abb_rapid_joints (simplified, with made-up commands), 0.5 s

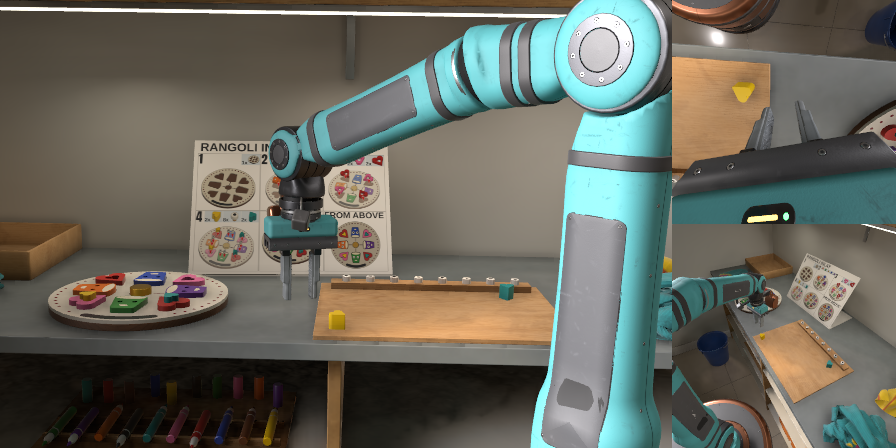R joints -65 -7 117 0 70 25, 277 458 65, 0 1 -100, -63 77 1, 31. Camera -779 -64 404, 90 39 -19, 40 -92 2
MoveAbsJ [-64.6,-6.9,117.1,0.2,69.5,25.2], v10, fine, tool0;
g_MoveTo 31.3;

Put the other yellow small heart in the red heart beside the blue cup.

MoveAbsJ [-60.4,-11.6,121.7,-0.1,69.6,18.7], v150, fine, tool0;
